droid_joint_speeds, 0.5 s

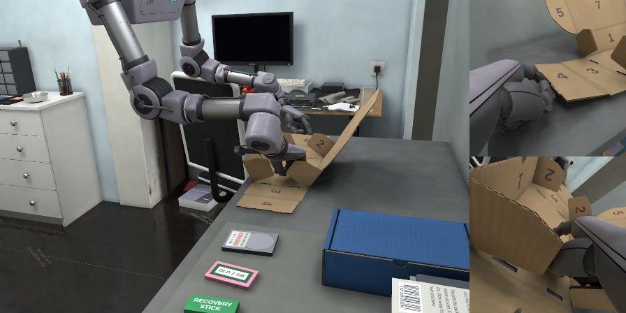R joints 11 -7 81 38 -80 -91, 477 -87 841, 18 13 -97, 6 99 15, 0, tips 33 78 95, 27 113 120, 5 40 64, -11 38 59, -27 36 54. L joints -16 23 99 66 -39 -21, 400 269 842, 12 -51 -85, -97 12 -21, 0, tips 33 -78 95, 26 -110 122, 5 -40 64, -11 -38 59, -27 -36 54. Torso joints 666. Base. Camera 754 -1076 1297, -38 86 -34, 92 38 -5

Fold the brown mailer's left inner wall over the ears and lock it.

[0.00, 0.00, 0.00, 0.00, 0.00, 0.00, 1.00, 0.000, 0.000, 0.000, -0.002, -0.003, 0.002, 0.000, 0.000, 0.000, 0.000, 0.000, 0.000, 0.000, 0.000, 0.000, -0.02, 0.06, 0.12, 0.27, -0.07, 0.04, 1.00, 0.000, 0.000, 0.000, 0.000, 0.000, 0.000, 0.000, 0.000, 0.000, 0.000, 0.000, 0.000, 0.000, 0.000, 0.000, 0.000, 0.000, 0.000, 0.000]
